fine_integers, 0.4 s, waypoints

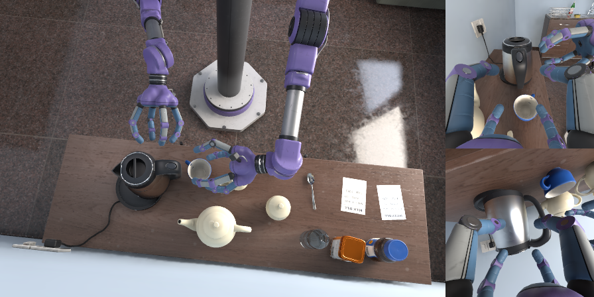R 602 -330 171, 89 -13 -45, 46 41 79, 89, tips 0 -54 179, 54 0 179, 0 54 179, -54 0 179. L 726 -175 182, -10 -92 -38, -73 -19 65, 119, tips 0 70 179, 70 0 179, 0 -69 179, -70 0 178. Camera 978 -147 1232, -29 3 -96, 9 100 1
60229,-33034,17121,11960,17045,5776,8872,0,-5385,17888,5414,-1,17904,38,5448,17859,-5417,-1,17914,72553,-17525,18190,17889,-8606,4418,11934,0,6975,17891,7004,-27,17858,-11,-6919,17864,-6975,17,17836

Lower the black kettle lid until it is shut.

63514,-27950,13730,9039,16865,4846,8881,0,-5358,17823,5421,-1,17871,39,5451,17899,-5384,-1,17907,72855,-14805,19673,17827,-8946,4146,11970,0,6970,17894,7056,-13,17871,-19,-6955,17867,-7010,9,17839
